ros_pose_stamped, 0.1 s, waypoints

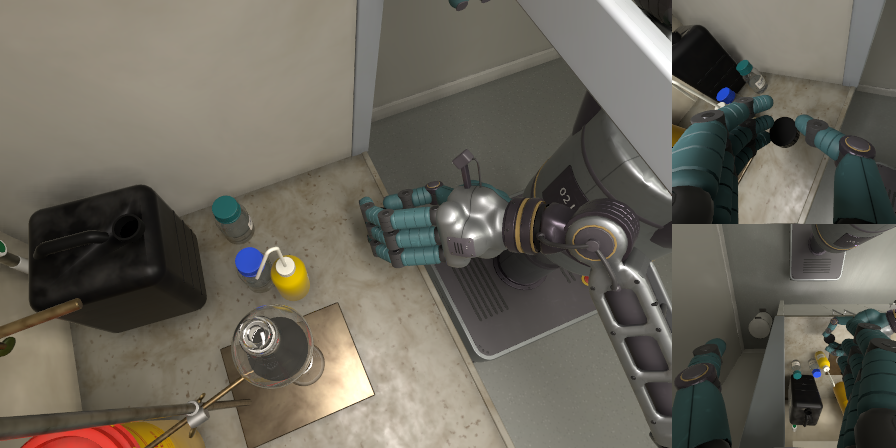R 445 -327 1421, 0 0 -100, 0 100 0, 202, tips 0 -119 232, 37 116 235, 0 116 235, -37 116 235. L 603 -93 1076, 57 -59 -56, -82 -46 -35, 36, tips 0 34 231, 37 -30 234, 0 -30 234, -37 -36 235. Camera 796 168 1786, -13 -36 -93, -93 37 -2
right_pose: {position: {x: 0.4449, y: -0.3271, z: 1.4213}, orientation: {x: 0.000, y: -1.000, z: 0.000, w: 0.001}}
right_gripper: {position: 0.2017}
right_thumb: {thumb_x: 0.0000, thumb_y: -0.1190, thumb_z: 0.2321}
right_index: {index_x: 0.0368, index_y: 0.1163, index_z: 0.2347}
right_middle: {middle_x: 0.0000, middle_y: 0.1163, middle_z: 0.2347}
right_ring: {ring_x: -0.0368, ring_y: 0.1163, ring_z: 0.2347}
left_pose: {position: {x: 0.6028, y: -0.0928, z: 1.0760}, orientation: {x: 0.720, y: -0.513, z: 0.460, w: 0.085}}
left_gripper: {position: 0.0364}
left_thumb: {thumb_x: 0.0000, thumb_y: 0.0344, thumb_z: 0.2307}
left_index: {index_x: 0.0368, index_y: -0.0299, index_z: 0.2336}
left_middle: {middle_x: 0.0000, middle_y: -0.0304, middle_z: 0.2336}
left_ring: {ring_x: -0.0368, ring_y: -0.0362, ring_z: 0.2351}

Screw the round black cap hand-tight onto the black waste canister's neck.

right_pose: {position: {x: 0.4450, y: -0.3276, z: 1.4212}, orientation: {x: 0.000, y: -1.000, z: 0.000, w: 0.000}}
left_pose: {position: {x: 0.6305, y: -0.1027, z: 1.1790}, orientation: {x: 0.754, y: -0.458, z: 0.467, w: 0.051}}
left_gripper: {position: 0.0223}
left_thumb: {thumb_x: 0.0000, thumb_y: 0.0304, thumb_z: 0.2297}
left_index: {index_x: 0.0369, index_y: -0.0304, index_z: 0.2336}
left_middle: {middle_x: 0.0000, middle_y: -0.0311, middle_z: 0.2337}
left_ring: {ring_x: -0.0369, ring_y: -0.0299, ring_z: 0.2334}
